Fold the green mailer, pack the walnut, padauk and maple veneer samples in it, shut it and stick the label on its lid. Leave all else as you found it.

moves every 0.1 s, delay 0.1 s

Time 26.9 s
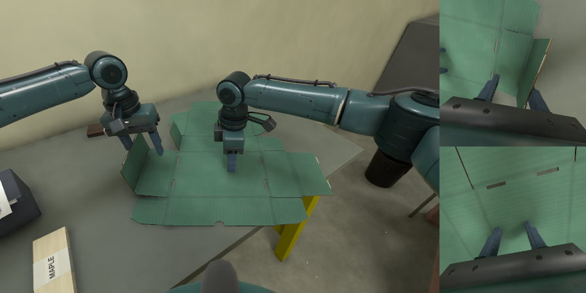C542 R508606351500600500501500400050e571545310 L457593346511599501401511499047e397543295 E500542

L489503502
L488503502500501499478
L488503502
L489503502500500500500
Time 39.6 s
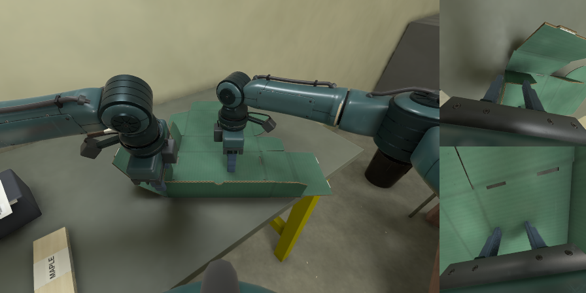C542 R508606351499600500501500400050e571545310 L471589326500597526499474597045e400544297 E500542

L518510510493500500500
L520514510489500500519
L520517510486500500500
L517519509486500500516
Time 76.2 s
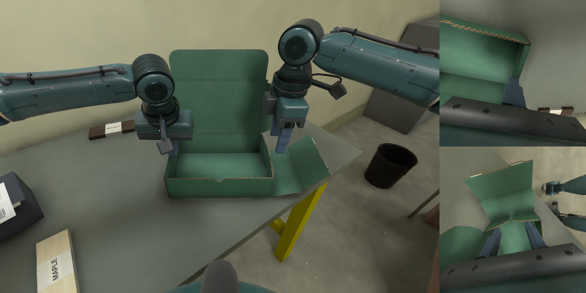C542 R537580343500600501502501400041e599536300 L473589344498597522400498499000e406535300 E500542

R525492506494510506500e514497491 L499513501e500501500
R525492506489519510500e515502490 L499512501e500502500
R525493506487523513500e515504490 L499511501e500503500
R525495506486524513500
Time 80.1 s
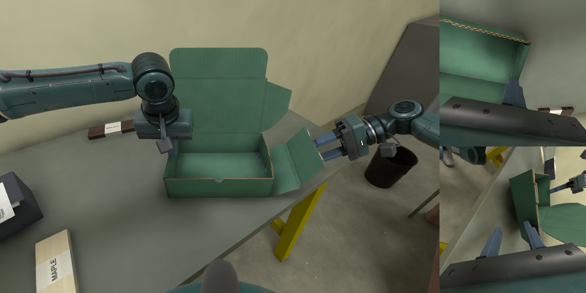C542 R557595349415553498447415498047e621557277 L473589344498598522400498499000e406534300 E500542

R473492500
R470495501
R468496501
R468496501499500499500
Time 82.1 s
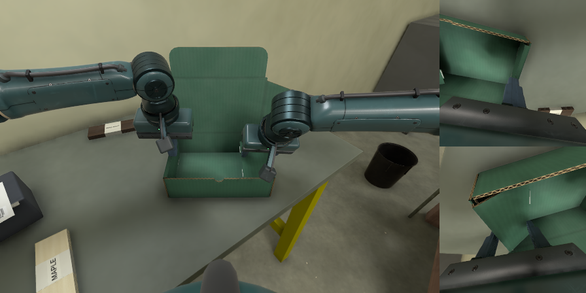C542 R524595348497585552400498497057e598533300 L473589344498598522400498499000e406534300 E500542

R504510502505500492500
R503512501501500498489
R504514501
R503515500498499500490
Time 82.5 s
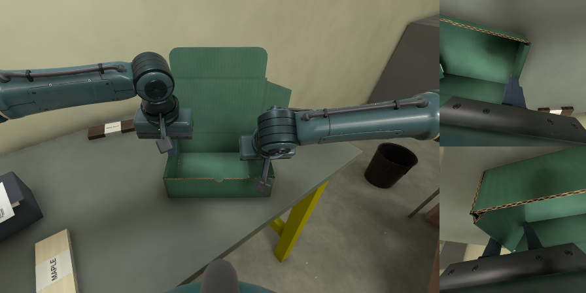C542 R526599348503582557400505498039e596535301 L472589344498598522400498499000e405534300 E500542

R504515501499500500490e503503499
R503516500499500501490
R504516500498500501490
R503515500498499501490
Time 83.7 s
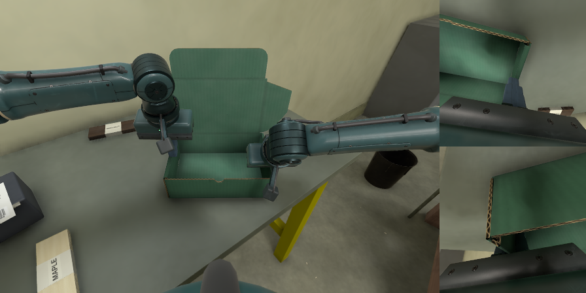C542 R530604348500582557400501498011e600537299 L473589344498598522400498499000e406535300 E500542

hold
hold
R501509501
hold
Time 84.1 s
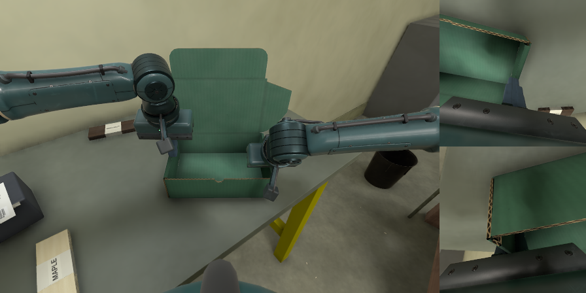C542 R530604348500582557400501498010e600537299 L473589344498598522400498499000e406535300 E500542

hold
hold
hold
hold
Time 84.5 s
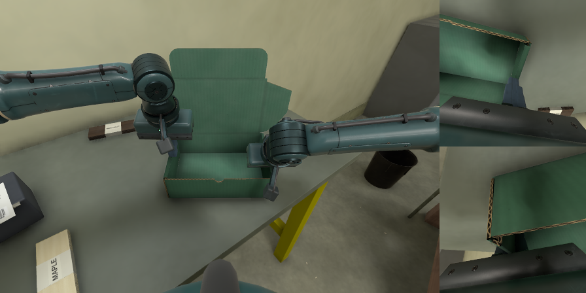C542 R530604348500582557400501498010e600537299 L473589344498598522400498499000e406535300 E500542

hold
hold
hold
R501511501499500499500
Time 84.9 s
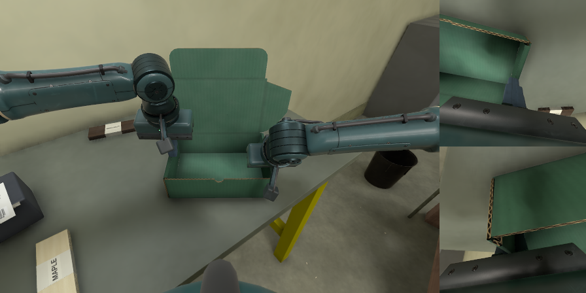C542 R530604348500583556400502498009e600537299 L473589344498598522400498499000e406535300 E500542

R501514501499500498500
R501516501499500497500
R501518501
R501521501499500497500
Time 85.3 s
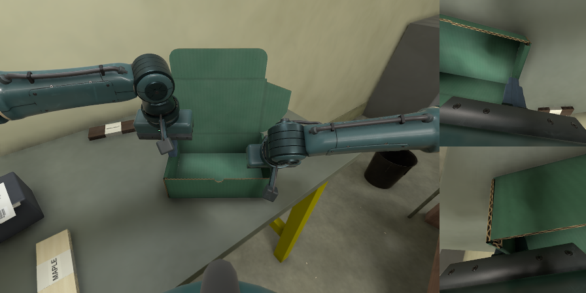C542 R530605349501583556400503498010e599538300 L473589344498597522400498499000e406535301 E500542

R501522502
R501521502500500497500
R501521502500500497504
hold
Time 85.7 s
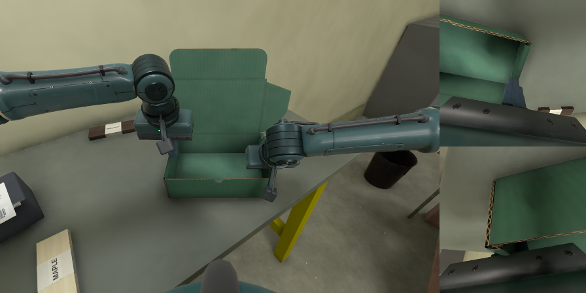C542 R530605349502583556400504497014e599538301 L473589344498597522400498499000e406535301 E500542

R501522502
R501522503
R502523503
hold
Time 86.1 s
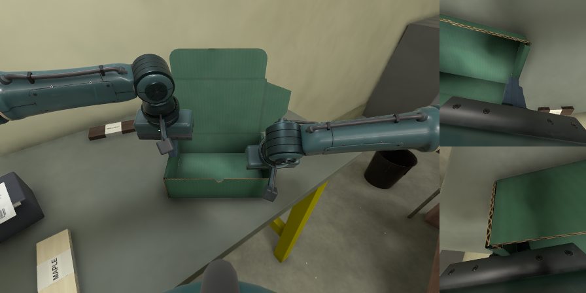C542 R530606348502584554400505497015e599538301 L473589344498597523400498499000e406535301 E500542

hold
hold
hold
R500512503503501500506
R499502503503501501509
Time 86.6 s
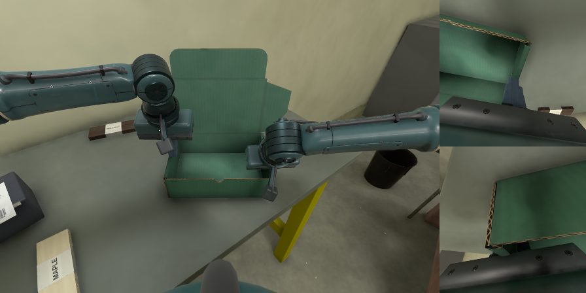C542 R530606348503585553400505497015e599538301 L473589344498597523400499499000e406535301 E500542

R498490503501501501500e499493500
R498479502498501501500e500485499
R498471500493501501500
R499469497488501501500
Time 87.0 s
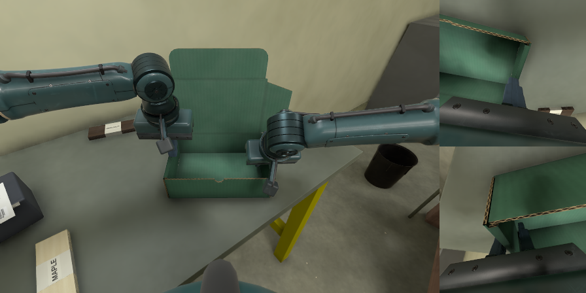C542 R530599347502587550400503498024e599532299 L473589344498598522400499499000e406534300 E500542

R498468494486500501500
R496472492486500501500
R497484495491500500500
R498496499
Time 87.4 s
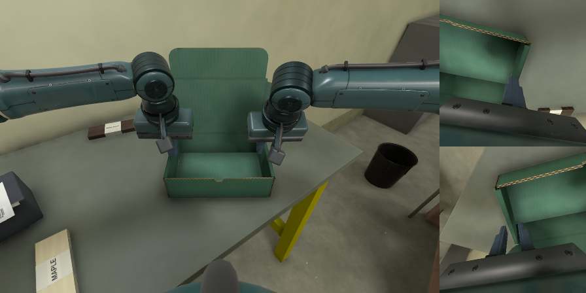C542 R529586344501595532400502498024e598527299 L473589344498598522400498499000e406534300 E500542

R499501501
hold
R500499501500500500526
R500486502 L499505501
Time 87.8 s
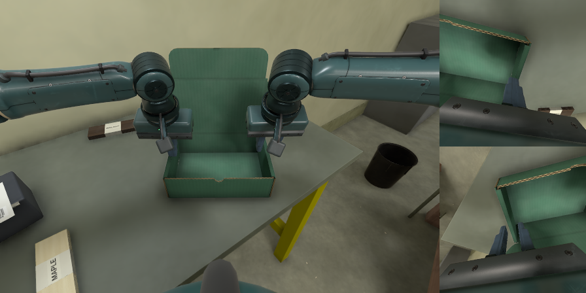C542 R528586344501595531400502498024e598527299 L473589344498598522400498499000e406534300 E500542

R500474502 L497497501499500500540
R500480501 L489483502500500500540
R500493499 L478470504500500500540
L461474506499506500540
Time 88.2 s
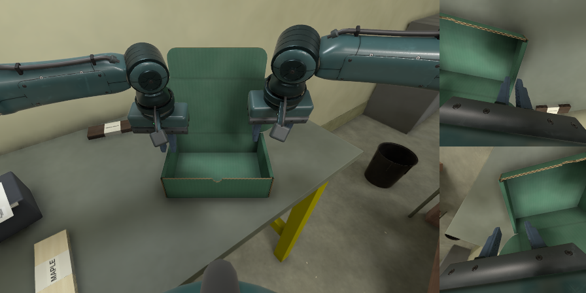C542 R529578344501595531400502497050e598523298 L468582344498598521400498499022e403532297 E500542

R500501500 L445487508497512501540e467495475
Re501497499 L436494509496516501540
L436495509497517501540
L438496509497517502537
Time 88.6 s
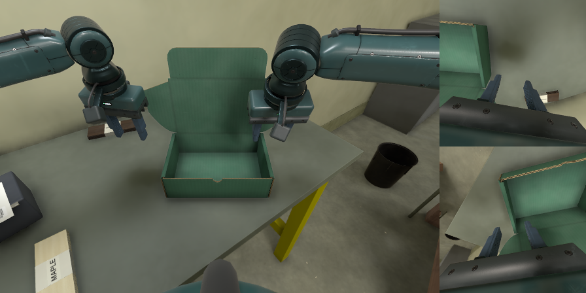C542 R529578344501595531400502498050e598523298 L443577347501599517402498520058e389531286 E500542

L438497509496517502500
L438497509496517502500
L437497509497517502500
L437496509497518502500
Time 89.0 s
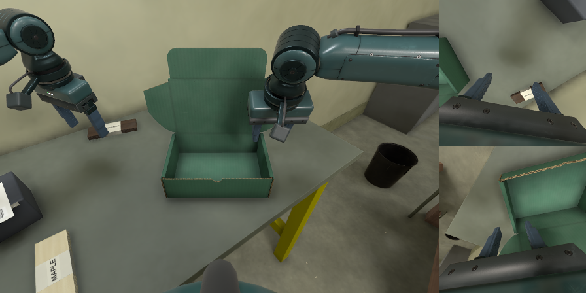C542 R529578344501595531400502498050e598523298 L416576351502599511410497544086e382533278 E500542

L438496509497517502500e496497494
L437497510498513501500e499496499
L442496509499508501500e501497501
L464498505
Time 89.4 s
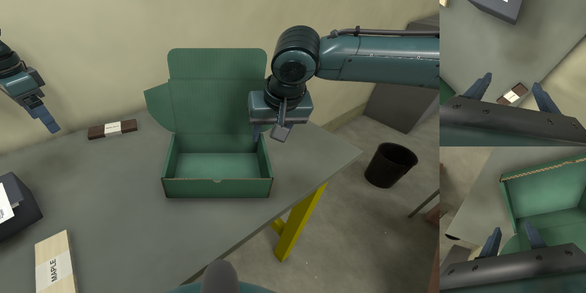C542 R529578344501595531400502498050e598523298 L389574355503600508420498560086e381532277 E500542

L487499502
hold
hold
hold
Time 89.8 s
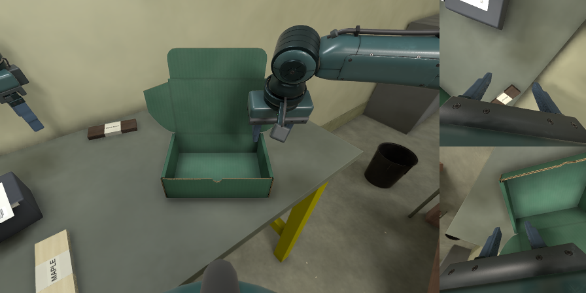C542 R529578344501595531400502498050e598523298 L386574355502600508420497560086e381532277 E500542

hold
L501500500
R500500499 L501499499
hold
hold
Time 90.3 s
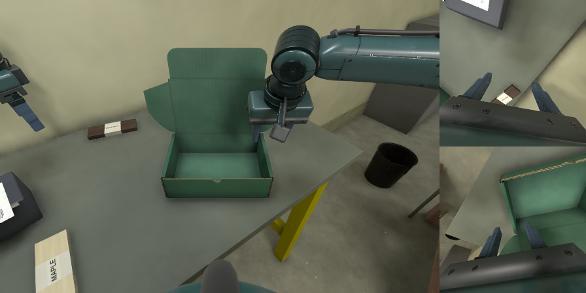C542 R529578344501595531400502498050e598523298 L386573355502600508420497560086e381532277 E500542

hold
B501498498
B506492489
B513484477
B519476466
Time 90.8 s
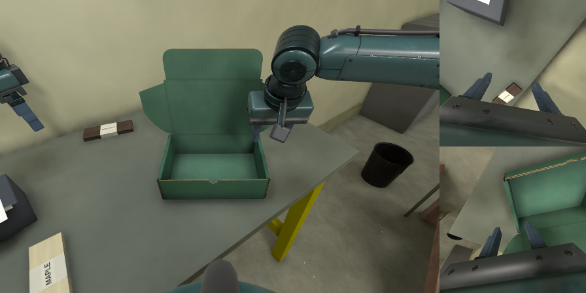C542 R529578344501595531400502498050e598523298 L386574355502600508420497560086e382532277 E500542

R502501502 B522471459
B523470457
B522472460
B518476466
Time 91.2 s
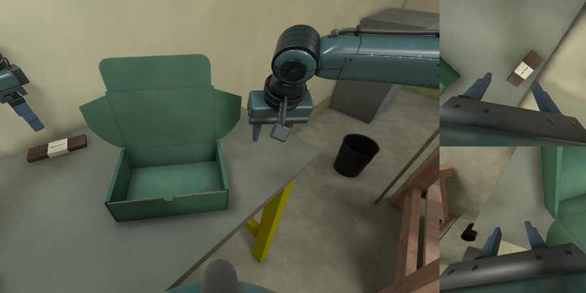C542 R529578344501595531400502498050e598523298 L386573355502600508420497561086e381532277 E500542

B512484477
B505493490
R498499498500500500500
hold
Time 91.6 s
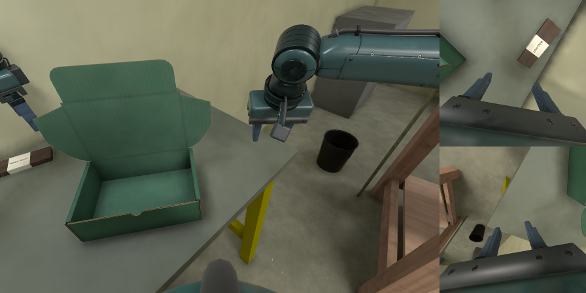C542 R529578344501595531400502497050e598523298 L386574355502600508420497560086e381532277 E500542

hold
hold
hold
hold
L482509498499505500500
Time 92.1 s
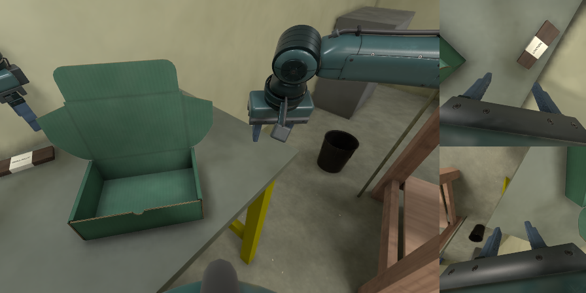C542 R529578344501595531400502498050e598523298 L386573355502600508420497560086e381532277 E500542

L464519496498511501500
L457526495496516501500
L460529495496519502500
L465534496497518502500
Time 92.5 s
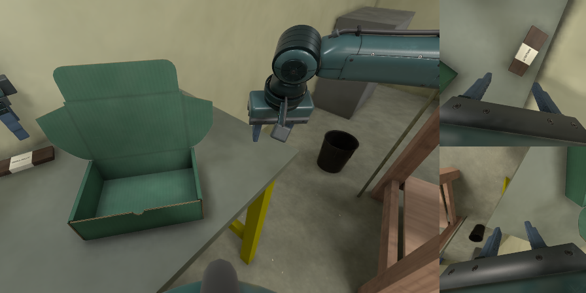C542 R529578344501595531400502498050e598523298 L372582353502600503432499574086e382535278 E500542

L471535496497515501500
L483523498498509501500
hold
hold
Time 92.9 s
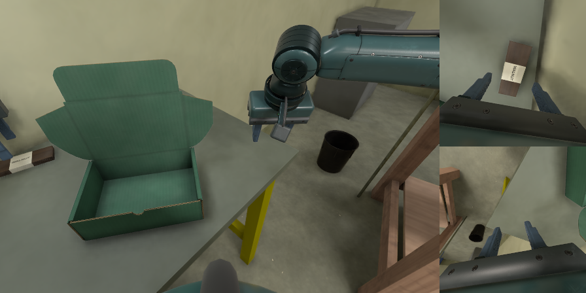C542 R529578344501595531400502498050e598523298 L362593352500600500447500585086e383539280 E500542

hold
L500500500500500500500
hold
L500507500
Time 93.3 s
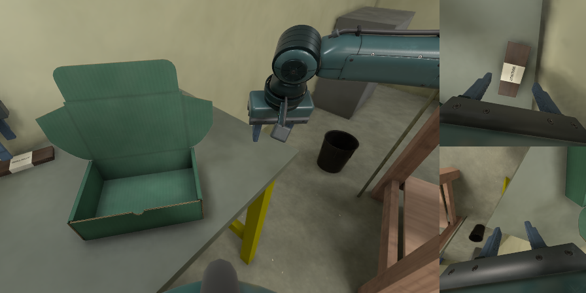C542 R529578344501595531400502498050e598523298 L362593352500600500447500585086e383539280 E500542

L501521500
L501531500500501500476
L501532500
L500524500e502506503
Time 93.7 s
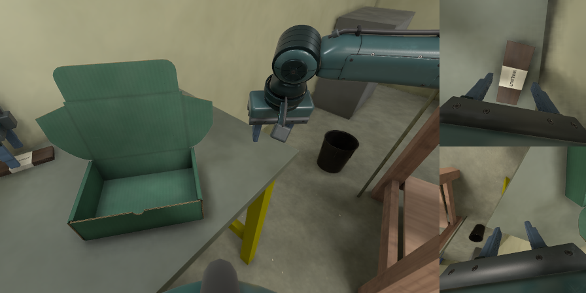C542 R529578344501595531400502498050e598523298 L362604352500600500448500585072e383544280 E500542

L500511500
hold
hold
L500500500500500500487
